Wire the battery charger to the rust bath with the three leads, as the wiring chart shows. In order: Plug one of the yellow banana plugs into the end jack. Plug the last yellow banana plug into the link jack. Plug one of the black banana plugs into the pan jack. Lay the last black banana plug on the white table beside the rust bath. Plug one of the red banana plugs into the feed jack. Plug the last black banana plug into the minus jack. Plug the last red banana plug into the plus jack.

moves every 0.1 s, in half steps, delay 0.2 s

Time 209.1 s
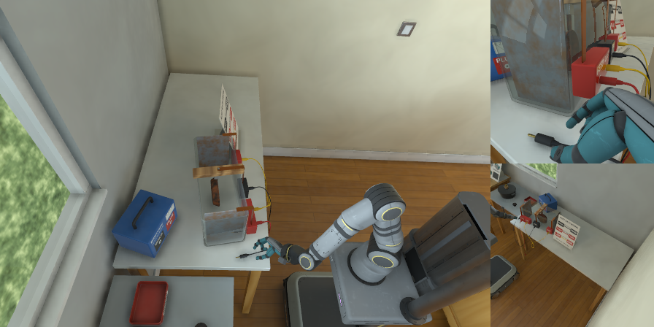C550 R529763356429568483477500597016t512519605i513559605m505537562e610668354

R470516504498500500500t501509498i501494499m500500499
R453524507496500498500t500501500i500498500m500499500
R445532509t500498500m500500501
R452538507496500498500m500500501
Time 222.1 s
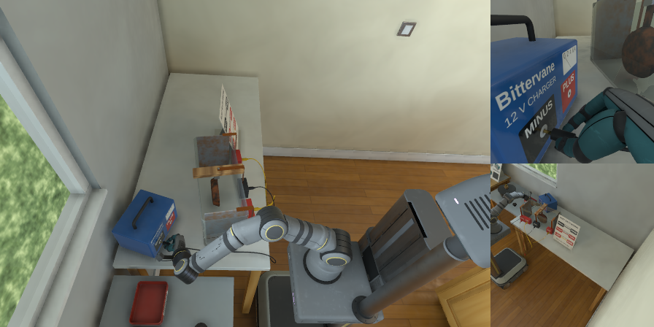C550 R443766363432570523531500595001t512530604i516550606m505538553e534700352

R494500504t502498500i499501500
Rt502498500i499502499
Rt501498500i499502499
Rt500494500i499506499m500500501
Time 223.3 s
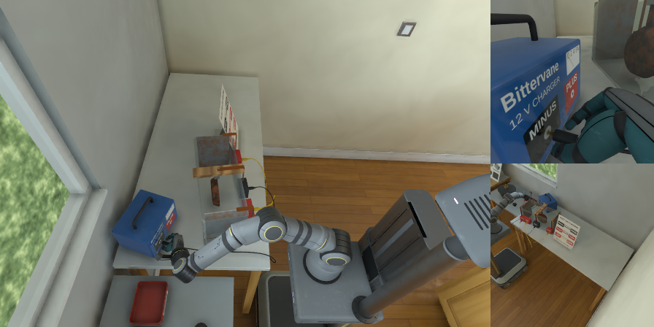C550 R442766364431569522531500595011t513523604i513556605m505537560e533700352

Rt499504500i500495500
Rt499504500i500495500
Rt499504500
Rt500507498i501492498m500500499
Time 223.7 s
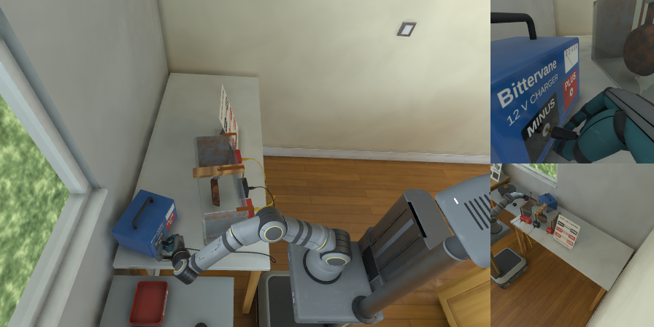C550 R442766363431568522531500595004t513527604i513552606m505537563e534700351

Rt503523490i505477489m500500498
Rt505536479i508465477m500500497
Rt506538475i509462472m500500497
Rt506539474i509462472m500500497
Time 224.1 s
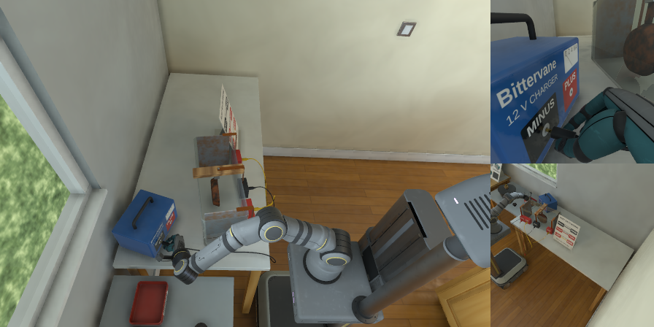C550 R442766363431569522531500595001t513530604i513549605m506537561e534700351

Rt506538475m500500497
Rt509531479i508468476m500500498
Rt509530480m500500498
hold
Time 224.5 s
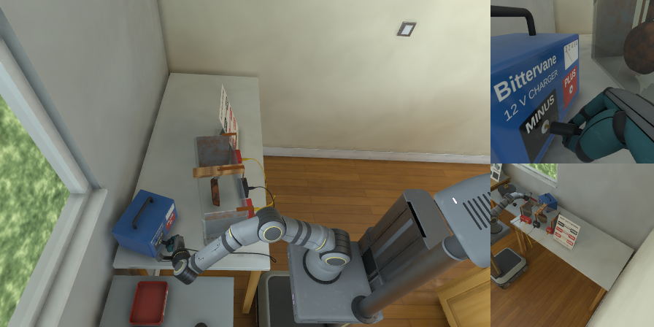C550 R442768363431569522531500595000t509538601i514543603m506537556e533701351

Rt510531479m500500498
hold
hold
hold
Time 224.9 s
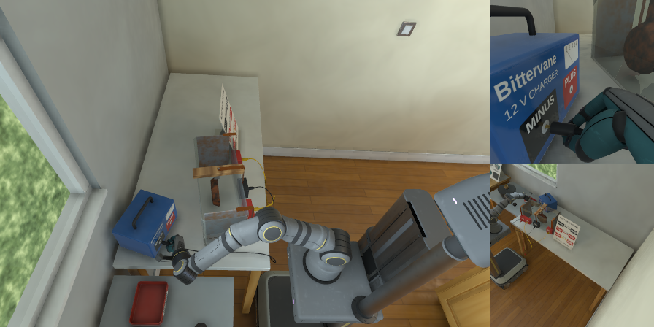C550 R442768363431569522531500595000t508538601i514543603m506538555e533701351

R502498500500500500500
hold
hold
hold
R502498500500500500500
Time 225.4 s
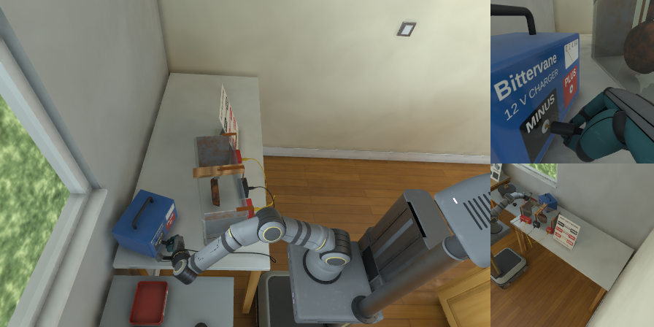C550 R442768364432570523532500595000t508539600i515541603m506538554e533701351

hold
hold
hold
hold
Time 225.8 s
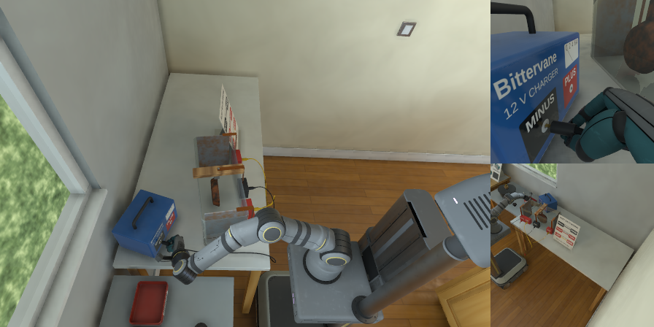C550 R442769364432570523532500595000t508539600i515541602m506538554e533701351

Rt510526483i507473480
Rt507511495i502488493m499499503
Rt506490503i499509502m499498507
Rt505483504i498516503m500499505
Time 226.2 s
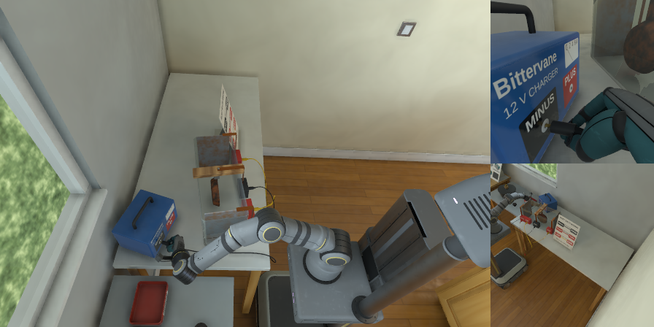C550 R442769364432570523532500595000t507539600i515541603m506538554e533701351

Rt505482504i497517502m500500504
Rt504486502i498513501m500500503
Rt501495501i499504500m500500502
Rt499501500i500499500m500500502
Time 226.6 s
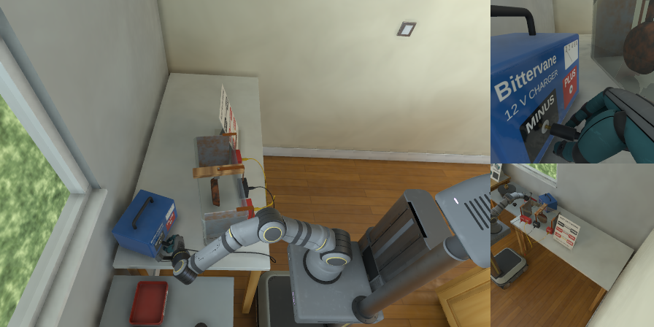C550 R442768363432569523532500595015t513520605i513559605m505537560e533701351

R500496502i500497500m500500502
R502488500502498502500m500500503
R502482500
hold
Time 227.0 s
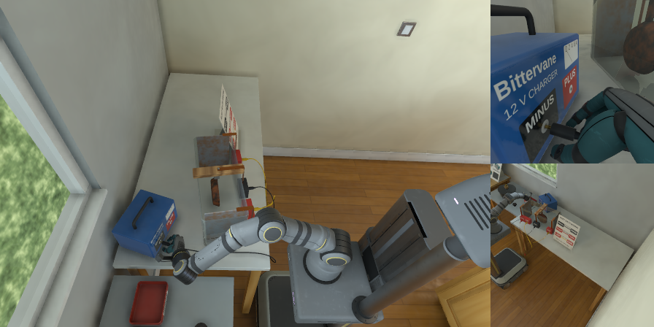C550 R442767363432569523531500595014t513521605i513558606m505537562e533701351

Rm500500499
R500498500
hold
hold
R502500500
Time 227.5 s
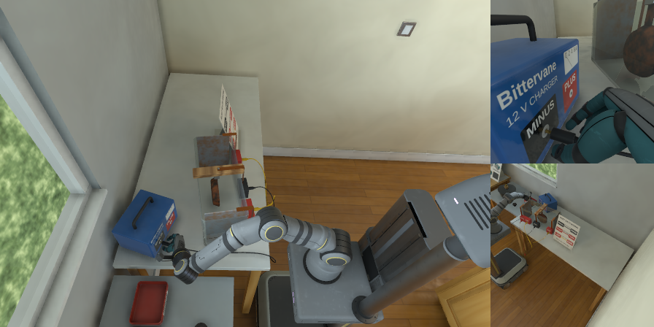C550 R443766363431569523531500595013t513521605i513557606m506537562e534700351

R504502500t500504500i500496500
Rt500506500i500494500
Ri500494500
Rt500506500i501494500
Rt500505500i501494500
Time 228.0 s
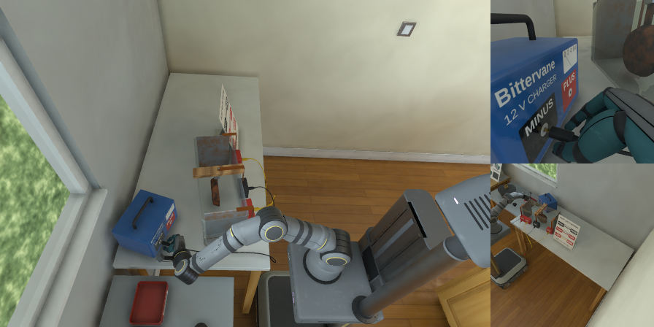C550 R443766363431569523531500595006t513526605i513552606m506537562e534699351

Rt500501499i500497499
Rt501508497i502491497m500500499
Rt502515494i503484493m500500497
Rt502520493i503481492
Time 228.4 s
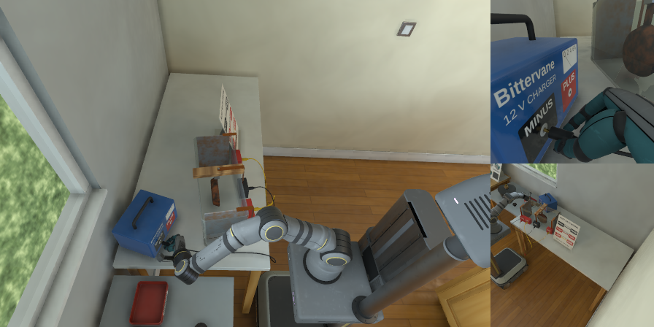C550 R443766363431569523531500595003t513527605i513550606m506537562e534699351

Rt502519493m500500497
Rm500500497
R498498500
Rt503518493i496481491m500500497
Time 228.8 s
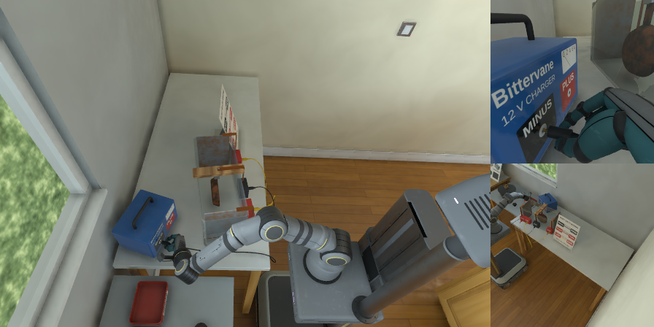C550 R443766363431569523531500595001t513529604i521549606m506537558e534699352

hold
Rt505518493m500500498
Ri500482492m500500498
hold
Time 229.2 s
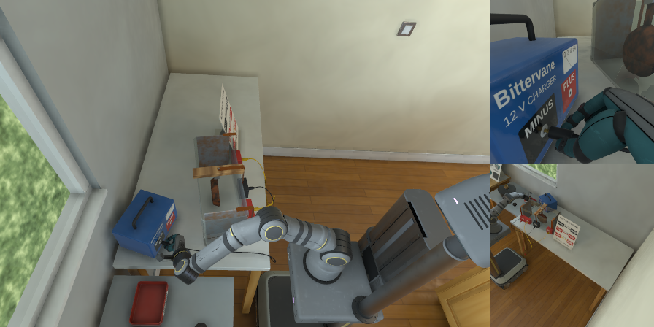C550 R443766363431569523531500595001t512529604i515549605m506537555e534699351

Rt502510497i499490496
Rt499500500i497499499m500500501
Rt499499500i497501500
Rt499498500i499501500
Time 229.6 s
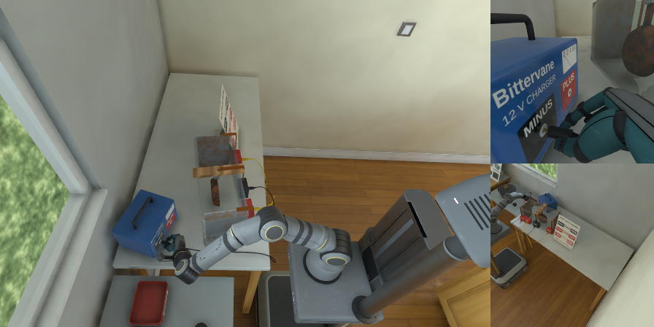C550 R443766363431569523531500595003t513528605i516550606m506537554e534699351

Rt500498500i499502500
Rt500498500i499502500
Rt500497500i500503500
Ri499503500m500500502
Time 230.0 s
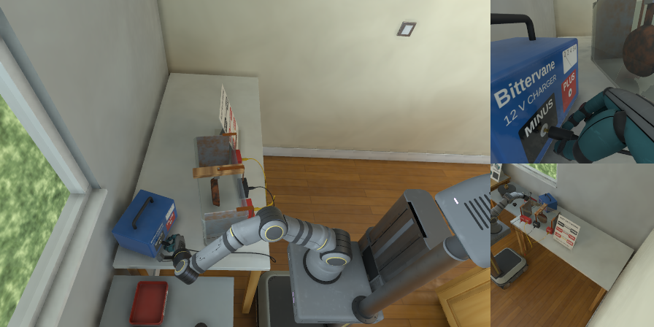C550 R443766363431569523531500595007t512525605i515553606m506537555e534699351

Rm500500505
Ri498501500m500500505
Rm500500505
R500496500
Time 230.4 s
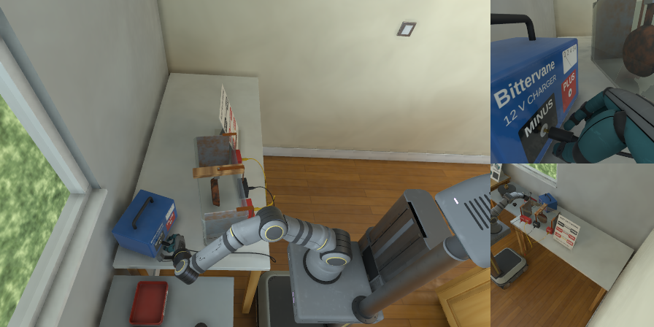C550 R443766363431569523531500595010t512524605i514555606m506537559e534699352

Rt501506500i500494500
hold
Rt500506500i500493500
Rt500502499i500496499
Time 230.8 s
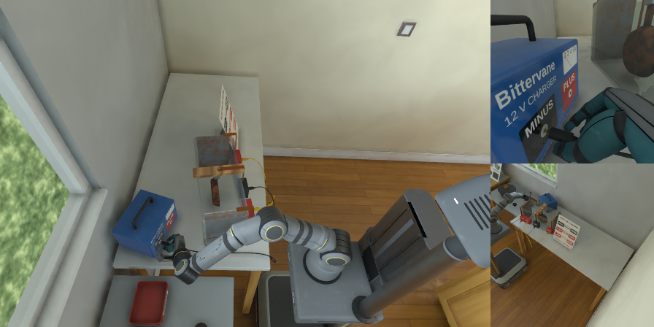C550 R443766363431569523531500595005t513527605i513552606m506537562e534699351

Rt501508497i502490496
Rt502517494i503482493m500500497
Rt502523491i504478490
hold
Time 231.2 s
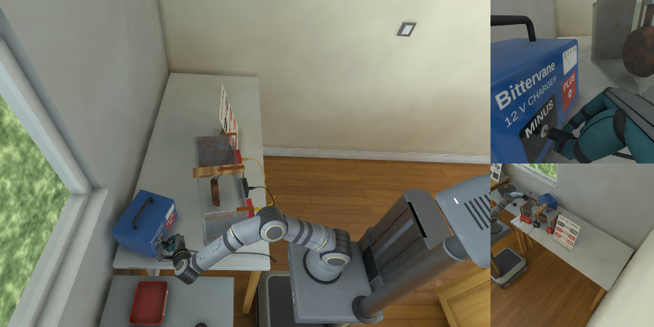C550 R443766363431569523531500595002t513528604i513549605m506537561e534699351

Rm500500497
hold
Rm500500497
hold
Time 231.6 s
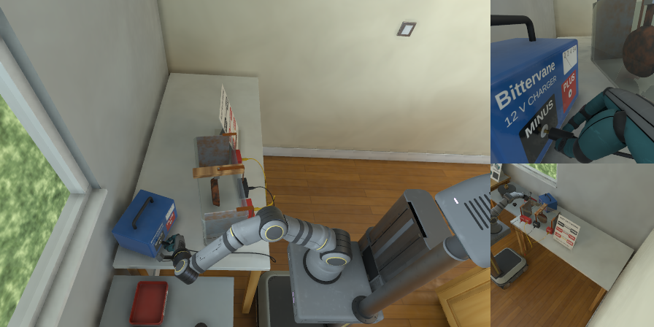C550 R443766363431569523531500595002t513529604i514549606m506537557e534699351

Rm500500498
hold
R500498502t503526488i504475487m500500498
R498498502t506537478i508464476m500501498
R492500504t506539475i508462473
R488500503t507540474i509461471
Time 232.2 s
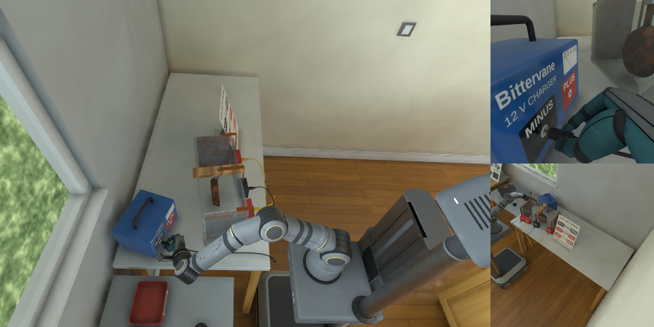C550 R443766363431569523531500595001t513530604i514549606m506537554e534699352

R484500503t507539475
R482500503
R480500505500500502500
R480500505
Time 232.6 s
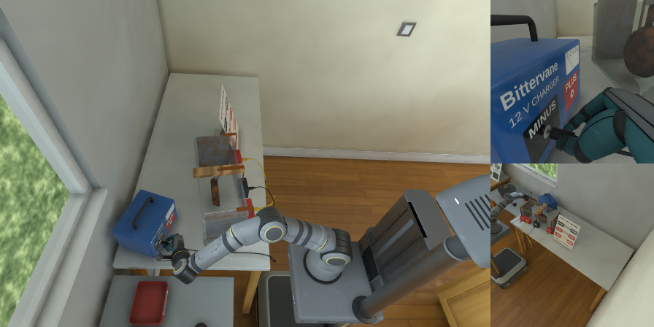C550 R442765363431569523531500595001t512531604i513550606m506538553e533701351

R480500505
R478502505
R480502505
R484502503
